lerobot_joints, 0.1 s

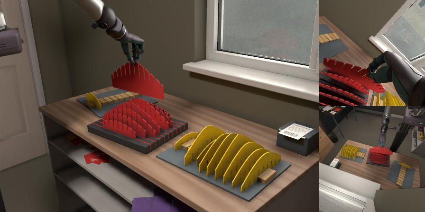R joints 80 61 48 104 1 4 -68, 509 -259 305, 14 2 -99, 98 13 14, 0, tips 15 41 124, 23 54 125, 7 54 125, -10 43 56, -22 42 51. Torso joints 932. Base. Camera -291 -1329 632, 61 70 -37, 75 -67 -4
{"j1.pos": 79.6, "j2.pos": 61.4, "j3.pos": 48.0, "j4.pos": 103.8, "j5.pos": 0.7, "j6.pos": 4.0, "j7.pos": -68.2, "grip.pos": 0, "thumb_x.pos": 15.0, "thumb_y.pos": 40.9, "thumb_z.pos": 124.4, "index_x.pos": 23.0, "index_y.pos": 54.2, "index_z.pos": 125.0, "middle_x.pos": 7.1, "middle_y.pos": 54.0, "middle_z.pos": 125.1, "ring_x.pos": -9.9, "ring_y.pos": 43.2, "ring_z.pos": 55.6, "little_x.pos": -21.9, "little_y.pos": 42.0, "little_z.pos": 51.1, "t1.pos": 931.6, "forward.pos": 0.0, "left.pos": 0.0, "turn_left.pos": 0.0}

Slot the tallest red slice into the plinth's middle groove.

{"j1.pos": 81.8, "j2.pos": 65.5, "j3.pos": 47.6, "j4.pos": 102.1, "j5.pos": -1.8, "j6.pos": 4.9, "j7.pos": -70.7, "grip.pos": 0, "thumb_x.pos": 16.0, "thumb_y.pos": 54.1, "thumb_z.pos": 119.5, "index_x.pos": 21.6, "index_y.pos": 47.4, "index_z.pos": 122.1, "middle_x.pos": 5.8, "middle_y.pos": 47.0, "middle_z.pos": 121.9, "ring_x.pos": -10.1, "ring_y.pos": 42.6, "ring_z.pos": 55.8, "little_x.pos": -21.4, "little_y.pos": 41.6, "little_z.pos": 51.1, "t1.pos": 931.7, "forward.pos": 0.0, "left.pos": -0.1, "turn_left.pos": 0.0}
